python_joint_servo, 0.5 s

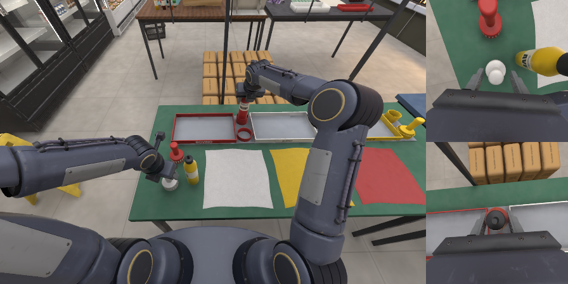R joints -9 45 2 67 -33 46 23, 689 -150 144, 48 1 -88, 2 -100 0, 45. L joints -4 5 10 135 -35 35 24, 338 167 84, 24 -7 -97, -28 -96 0, 60. Torso joints 441. Base. Head 0 52. Camera 48 0 648, 61 0 -79, 0 -100 0
right.servo_j([-0.166, 0.785, 0.034, 1.167, -0.583, 0.808, 0.406])
right.gripper.move(0.045)
left.servo_j([-0.072, 0.095, 0.174, 2.358, -0.618, 0.604, 0.419])
left.gripper.move(0.060)
torso.move(0.441)
base.move(0.000, 0.000, 0.000)
head.move(-0.001, 0.907)

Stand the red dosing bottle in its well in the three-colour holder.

right.servo_j([-0.138, 0.816, 0.050, 1.205, -0.632, 0.747, 0.448])
right.gripper.move(0.042)
left.servo_j([-0.072, 0.097, 0.173, 2.360, -0.624, 0.598, 0.424])
head.move(-0.003, 0.907)
